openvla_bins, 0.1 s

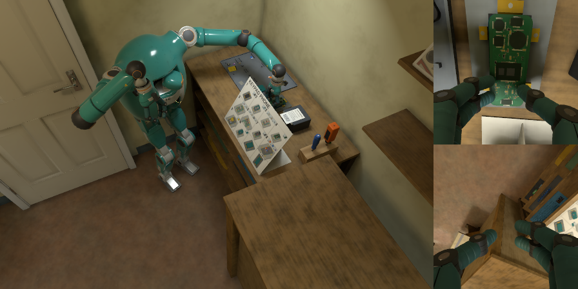R -243 -112 1363, 23 69 69, 50 -69 52, 22, tips 0 -20 145, 12 19 146, -12 19 147. L 318 -245 1888, -3 59 81, 44 73 -52, 28, tips 0 23 146, 12 -22 147, -12 -21 147. Base. Camera 2275, -3 -58 -82

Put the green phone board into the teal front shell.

128 128 128 128 128 128 45 128 128 128 128 128 128 128 128 128 128 129 129 128 128 128 26 128 129 128 128 127 128 128 127 128 128 128 128
